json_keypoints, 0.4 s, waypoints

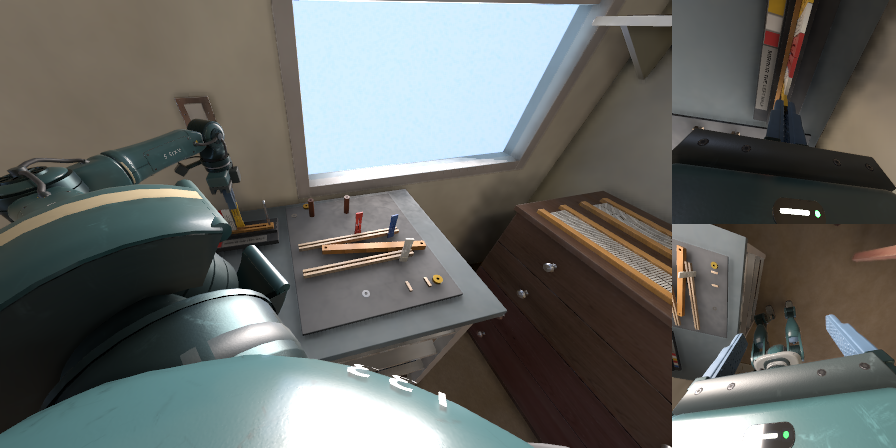R 390 -145 473, 0 0 -100, 0 -100 0, 110. L 227 670 141, -1 0 -100, 51 86 0, 3. Base. Head 47 42. Camera 86 61 548, 51 54 -67, 73 -68 0
{"right": {"points": [390.3, -145.5, 592.5, 390.4, -80.5, 472.6, 390.3, -210.5, 472.5]}, "left": {"points": [228.1, 669.9, 260.6, 232.9, 680.2, 140.6, 220.9, 660.2, 140.6]}, "base": [0.0, 0.0, 0.000], "head": [0.821, 0.734]}

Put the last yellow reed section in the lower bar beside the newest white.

{"left": {"points": [226.4, 670.2, 253.5, 230.4, 679.2, 133.4, 220.0, 661.8, 133.5]}, "base": [0.0, -0.1, 0.000]}
